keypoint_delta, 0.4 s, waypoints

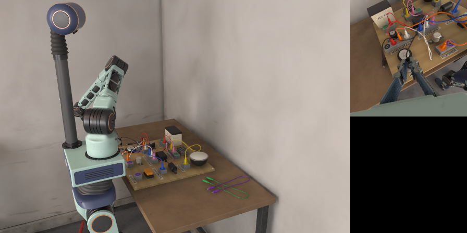R -338 781 1719, 69 72 9, 14 -1 -99, 11. Base. Camera 873, 0 35 94, 100 1 0

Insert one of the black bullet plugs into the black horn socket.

R498509499503498493501499514 B500500500
